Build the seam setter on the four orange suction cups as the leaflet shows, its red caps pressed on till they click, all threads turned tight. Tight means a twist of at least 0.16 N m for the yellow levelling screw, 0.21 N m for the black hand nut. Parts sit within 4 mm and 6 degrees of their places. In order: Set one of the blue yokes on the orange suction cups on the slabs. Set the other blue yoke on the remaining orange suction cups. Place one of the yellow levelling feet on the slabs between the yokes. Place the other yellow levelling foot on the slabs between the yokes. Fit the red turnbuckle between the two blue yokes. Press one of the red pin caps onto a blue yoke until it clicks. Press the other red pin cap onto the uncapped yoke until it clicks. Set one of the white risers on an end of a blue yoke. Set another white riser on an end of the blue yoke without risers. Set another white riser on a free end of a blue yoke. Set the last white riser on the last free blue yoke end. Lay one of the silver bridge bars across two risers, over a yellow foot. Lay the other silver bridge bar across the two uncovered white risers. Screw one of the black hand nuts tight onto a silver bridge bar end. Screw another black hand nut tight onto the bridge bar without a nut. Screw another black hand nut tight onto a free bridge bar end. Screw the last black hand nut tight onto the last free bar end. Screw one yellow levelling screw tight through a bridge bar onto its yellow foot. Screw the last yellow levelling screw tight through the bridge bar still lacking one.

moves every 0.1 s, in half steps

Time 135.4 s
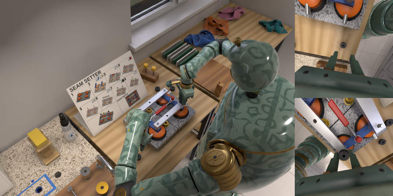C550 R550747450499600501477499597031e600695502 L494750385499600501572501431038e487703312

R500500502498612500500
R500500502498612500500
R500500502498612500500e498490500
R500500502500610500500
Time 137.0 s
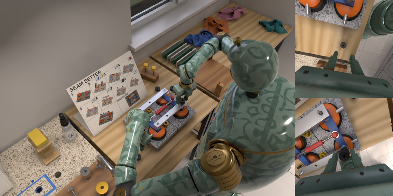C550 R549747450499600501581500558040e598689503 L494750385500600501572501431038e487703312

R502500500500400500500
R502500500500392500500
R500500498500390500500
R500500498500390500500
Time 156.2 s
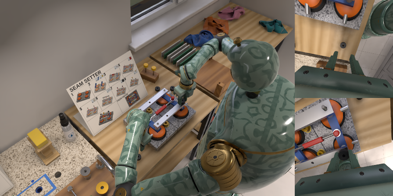C550 R550748450499600501583500555029e599690503 L494750385500600501572501431038e487703312

R498500502498568500500
R498500502500538502500
R498500502500512502500
hold
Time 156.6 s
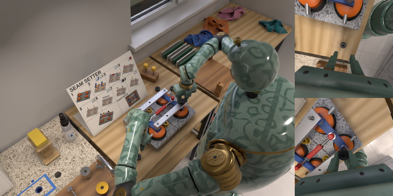C550 R550748450499600501594500534029e598689503 L494750385499600501572501431038e487703312

hold
R498500502500498502511
hold
hold
hold
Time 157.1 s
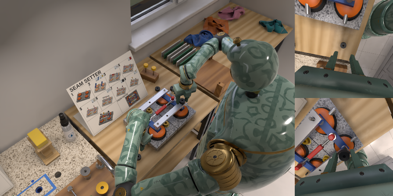C550 R549748450499600501594501534040e599689503 L494750385500600501572501431038e487703312

R502498498500486500500
R502498498500462500500
R500500500500434500500
R500500500500410500500
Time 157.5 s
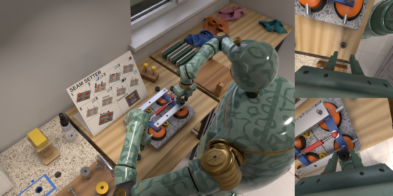C550 R549748450499600501581501559040e599690503 L494750385500600501572501431038e487703312

R500500500500396500500
R502498500500390500500e506518495
R502498500500390500500
R500500498500392500500
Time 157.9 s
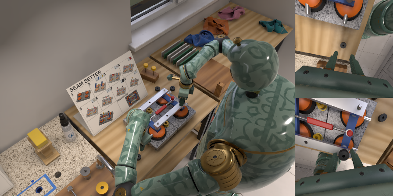C550 R550748450499600500514500599040e600693503 L494750385500600501572501431038e487703312

R500500498500390500500
R500500500500390500500
R502500500502392502500
R500500500500390502500e506518495
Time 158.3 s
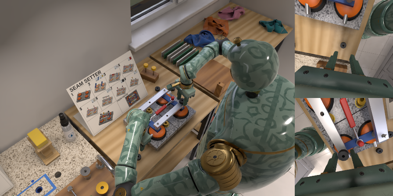C550 R549748450499600500437499578040e600695502 L494750385500600501572501431038e487703312

R500500500500390500500
R500498500500392500500
R500498500502390502500
R502500498502390502500e503520494
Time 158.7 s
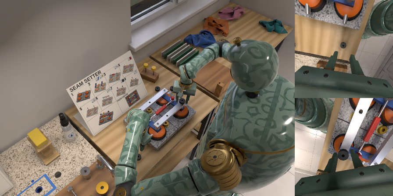C550 R549748450499600500400499506040e601698501 L494750385500600501572501431038e487703312

R502500500500390500500
R502500500500390500500
R500500500500392500500
R500500500500392500500e503522490
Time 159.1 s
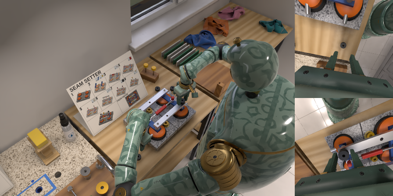C550 R549748450499600500428499430040e602702500 L494750385500600501572501431038e487703312

R500500498500390500500
R502500498500390502500
R502498500500390502500
R500498500500392500500e503522490
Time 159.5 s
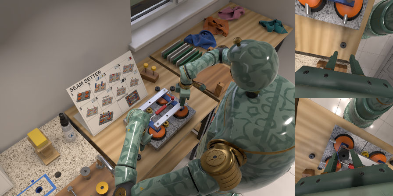C550 R550748450499600500503500400040e603706498 L494750385500600501572501431038e487703312

R500500500500392500500
R500500500500390502500
R502500500502402502500
R502500500502422500500e501518490
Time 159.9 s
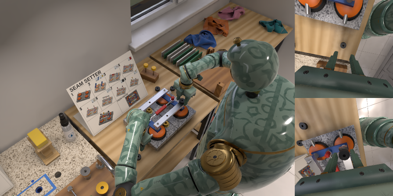C550 R550748450499600501573501432040e604711496 L494750385500600501572501431038e487703312

R500498500500448500478
R500500498
R500500498500496500500
hold
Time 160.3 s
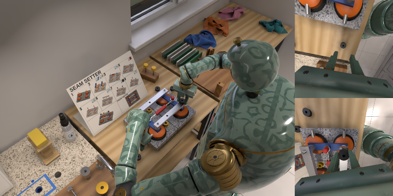C550 R550748450499600500587501451029e604713494 L494750385499600501572501431038e487703312

R500500500500514500500
R500500500500538500500
R500500500500566500500
R500500500500590500500
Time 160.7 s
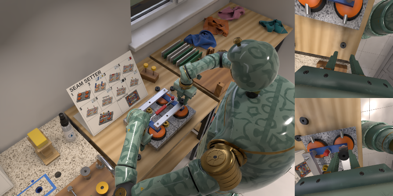C550 R550748450499600500571501429029e603711496 L494750385499600501572501431038e487703312

R500500500500604500500e497482510
R500500500500608500500
R500500500500608500500
R500500500500608500500e497482506
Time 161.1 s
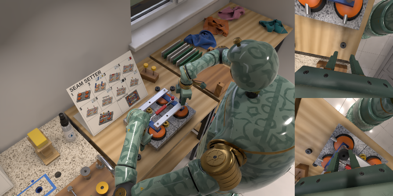C550 R550748450499600501499501400029e603706498 L494750385499600501572501431038e487703312

R500500500500608500500
R500500500500610500500
R500500500500610500500
R500500500498608500500e499486506
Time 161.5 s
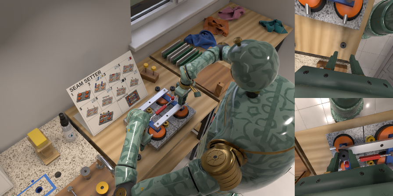C550 R550748450499600501426500433029e602702500 L494750385499600501572501431038e487703312

R500500500498608500500
R500500500498608500500
R500500500498608500500
R498500500498608500500e498490502
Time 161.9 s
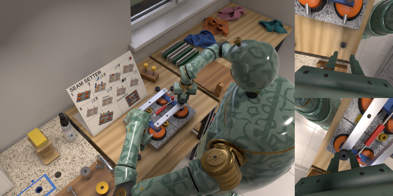C550 R550748450499600501400499508029e601698501 L494750385499600501572501431038e487703312

R498500500498608500500
R498500500498608500500
R498500500498608500500
R498500500498610500500
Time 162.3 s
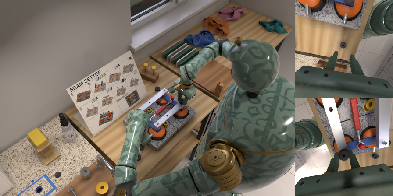C550 R550748450499600501438498578029e600695502 L494750385499600501572501431038e487703312

R498500500498608500500e498492502
R498500500498610500500
R498500500498600500500
R498500500498582500500
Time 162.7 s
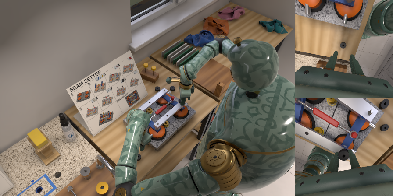C550 R550748450499600501509499600029e599693503 L494750385500600501572501431038e487703312

R498500500500556500500
R500500500500528500500
R502500500
hold
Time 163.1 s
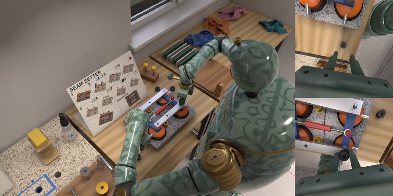C550 R549748450499600501533500595031e599692503 L494750385500600501572501431038e487703312

hold
R502500500500536500500
R502500500500568500500
R500500500500580500500
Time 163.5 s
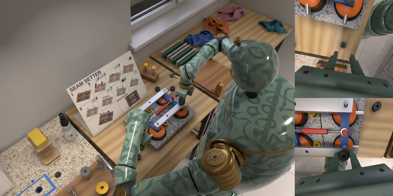C550 R549748450499600501555500584032e599691503 L494750385500600501572501431038e487703312

R500500500500578500500e500498500
R500498500500578500500
R502498498500574500500
R500498498500546500500
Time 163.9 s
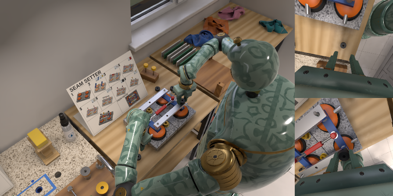C550 R550748450499600501591500542032e599690503 L494750385499600501572501431038e487703312

R500498498500518500500
hold
hold
R500498498500502502510
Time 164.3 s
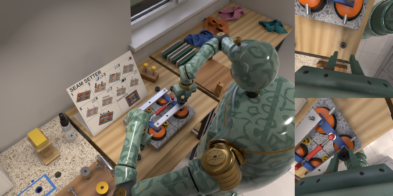C550 R550748450499600501594500535031e599689503 L494750385500600501572501431038e487703312

hold
hold
R500500500
hold
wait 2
